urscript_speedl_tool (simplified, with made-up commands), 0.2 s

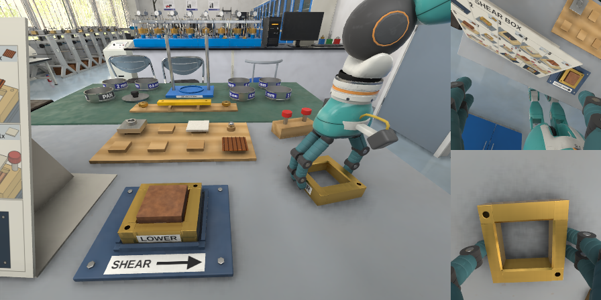R 188 237 283, 0 100 1, -97 0 -22, 87, tips 0 -53 145, 12 52 146, -12 52 146. L -353 -168 183, 0 100 0, 91 0 42, 126, tips 0 75 145, 12 -74 147, -12 -74 147. Base. Head -25 33. Camera 257, 0 54 84, 100 0 0

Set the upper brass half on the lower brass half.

right: speedl(in_tool([0.000, 0.000, 0.000, 0.00, 0.00, 0.00]), a=5)
right: rq_move(116)
right: set_thumb([0.000, 0.144, -0.025])
right: set_index([0.000, -0.109, -0.007])
right: set_middle([0.000, -0.113, -0.007])
left: speedl(in_tool([0.000, 0.000, 0.000, 0.00, 0.00, 0.00]), a=5)
left: rq_move(0)
left: set_thumb([0.000, 0.000, 0.000])
left: set_index([0.000, 0.000, 0.000])
left: set_middle([0.000, 0.000, 0.000])
set_base([0.000, 0.000, 0.00])
set_head([0.00, 0.00])
